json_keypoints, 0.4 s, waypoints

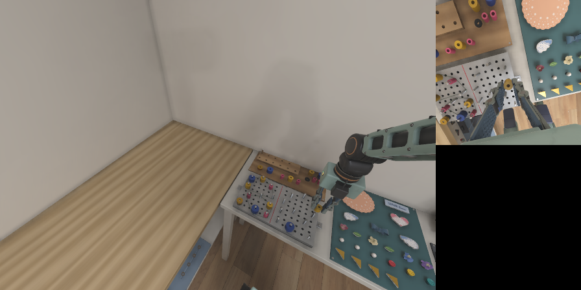R 450 76 86, 1 0 -100, 11 -99 0, 22. Base. Camera -13 185 647, 60 45 -66, 60 -80 0
{"arm": {"points": [448.5, 75.0, 206.1, 447.2, 96.3, 86.2, 451.9, 54.7, 86.1]}, "base": [0.0, 0.0, 0.000]}

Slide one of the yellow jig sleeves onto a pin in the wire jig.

{"arm": {"points": [443.6, 74.8, 197.1, 442.0, 93.3, 77.1, 446.0, 57.2, 77.0]}, "base": [0.2, 0.1, 0.000]}
